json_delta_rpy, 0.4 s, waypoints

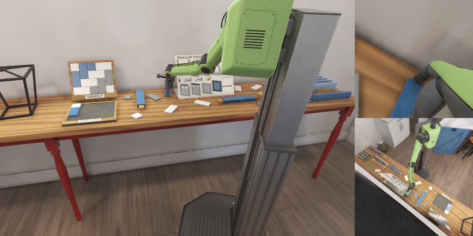R 470 -600 17, 1 -1 -100, 25 -97 2, 96, tips 15 -12 123, 24 106 124, 6 106 125, -10 40 66. Base. Camera 148 777 628, 15 -85 -51, -98 -19 2

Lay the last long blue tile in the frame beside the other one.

{"arm": {"position": {"x": 0.2, "y": -0.1, "z": -1.9}, "rotation": {"roll": -0.1, "pitch": 0.0, "yaw": 0.0}, "grip": 0.96, "thumb": {"thumb_x": 0.0, "thumb_y": 8.0, "thumb_z": 1.0}, "index": {"index_x": 0.0, "index_y": -8.0, "index_z": 1.0}, "middle": {"middle_x": 0.0, "middle_y": -9.0, "middle_z": 0.0}, "ring": {"ring_x": 0.0, "ring_y": 0.0, "ring_z": 0.1}}, "base": {"forward": 0.1, "left": 0.0, "turn_left": 0.0}}
